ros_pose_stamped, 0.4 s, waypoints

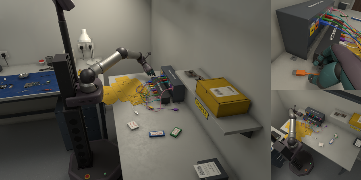R 653 342 910, 50 -3 -86, 9 -99 9, 13, tips 15 27 124, 15 67 125, 6 44 74, -10 40 66, -21 39 60. Base. Camera 205 -1341 1819, 13 84 -53, 98 -17 -4
pose: {position: {x: 0.6528, y: 0.3415, z: 0.9096}, orientation: {x: 0.963, y: 0.057, z: 0.260, w: 0.032}}
gripper: {position: 0.0132}
thumb: {thumb_x: 0.0147, thumb_y: 0.0271, thumb_z: 0.1244}
index: {index_x: 0.0154, index_y: 0.0668, index_z: 0.1254}
middle: {middle_x: 0.0063, middle_y: 0.0439, middle_z: 0.0745}
ring: {ring_x: -0.0095, ring_y: 0.0398, ring_z: 0.0659}
little: {little_x: -0.0209, little_y: 0.0387, little_z: 0.0596}
base: {forward: 0.0000, left: 0.0000, turn_left: 0.000}

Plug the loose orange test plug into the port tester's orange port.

pose: {position: {x: 0.6847, y: 0.3426, z: 0.8671}, orientation: {x: 0.963, y: 0.061, z: 0.260, w: 0.038}}
gripper: {position: 0.0133}
thumb: {thumb_x: 0.0148, thumb_y: 0.0269, thumb_z: 0.1245}
index: {index_x: 0.0153, index_y: 0.0671, index_z: 0.1255}
middle: {middle_x: 0.0061, middle_y: 0.0430, middle_z: 0.0738}
ring: {ring_x: -0.0096, ring_y: 0.0397, ring_z: 0.0658}
little: {little_x: -0.0207, little_y: 0.0386, little_z: 0.0597}
